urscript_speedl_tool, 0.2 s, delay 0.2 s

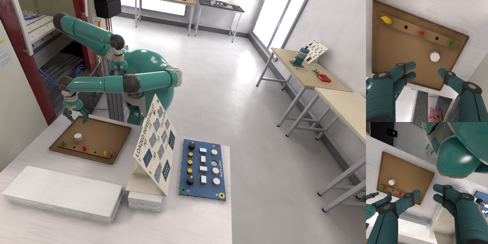R -268 616 945, -1 100 0, 96 1 28, 24, tips 0 -21 145, 12 20 147, -12 20 147. L -472 788 791, 0 100 2, -99 1 -10, 44, tips 0 31 145, 12 -30 147, -12 -30 146. Base. Camera 969, 10 67 74, 99 -15 0

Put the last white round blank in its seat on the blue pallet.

speedl(in_tool([0.000, 0.000, 0.000, 0.00, 0.00, 0.00]), a=5) # right
rq_move(205) # right
set_thumb([0.000, 0.000, 0.000]) # right
set_index([0.000, 0.000, 0.000]) # right
set_middle([0.000, 0.000, 0.000]) # right
speedl(in_tool([-0.015, 0.045, 0.178, 0.00, 0.00, 0.00]), a=5) # left
rq_move(165) # left
set_thumb([0.000, 0.000, 0.000]) # left
set_index([0.000, 0.000, 0.000]) # left
set_middle([0.000, 0.000, 0.000]) # left
set_base([0.000, 0.000, 0.00])
